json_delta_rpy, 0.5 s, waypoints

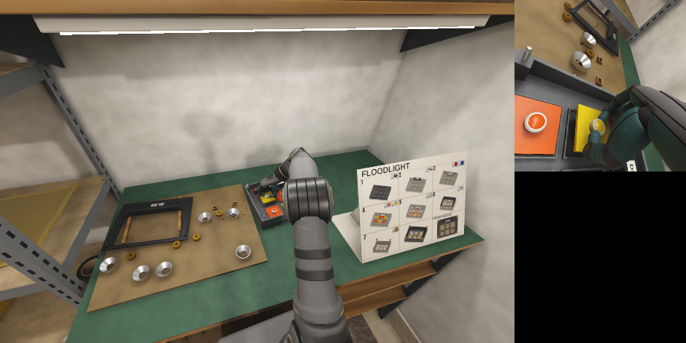R 543 -79 49, 0 1 -100, 47 88 1, 8, tips 14 24 90, 15 52 92, 6 37 53. Base. Camera 22 132 619, 75 -24 -62, -31 -95 0

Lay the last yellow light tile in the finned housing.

{"arm": {"position": {"x": 0.2, "y": 0.2, "z": -19.8}, "rotation": {"roll": 0.2, "pitch": -0.5, "yaw": 0.6}, "grip": 0.00, "thumb": {"thumb_x": 0.1, "thumb_y": 5.2, "thumb_z": -2.2}, "index": {"index_x": 1.1, "index_y": -7.2, "index_z": -3.3}, "middle": {"middle_x": 0.0, "middle_y": 0.0, "middle_z": 0.6}}, "base": {"forward": 0.1, "left": 0.0, "turn_left": 0.0}}
